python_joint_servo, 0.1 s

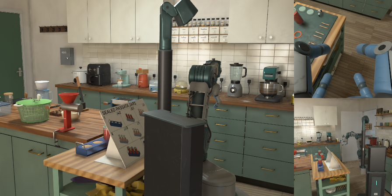R joints -76 47 11 84 -15 43 133, 539 483 269, 47 48 -74, 13 -87 -47, 83, tips 0 -51 157, 51 0 157, 0 51 157, -52 0 157. Torso joints 579. Base. Camera -770 -696 578, 58 79 -17, 81 -59 1
arm.servo_j([-1.327, 0.817, 0.194, 1.460, -0.258, 0.756, 2.323])
arm.gripper.move(0.083)
arm.move_thumb(0.000, -0.051, 0.157)
arm.move_index(0.051, 0.000, 0.157)
arm.move_middle(0.000, 0.051, 0.157)
arm.move_ring(-0.052, 0.000, 0.157)
torso.move(0.579)
base.move(0.000, 0.000, 0.000)

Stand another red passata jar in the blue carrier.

arm.servo_j([-1.327, 0.816, 0.195, 1.459, -0.257, 0.756, 2.323])
arm.move_index(0.052, 0.000, 0.157)
base.move(0.064, 0.003, 0.115)
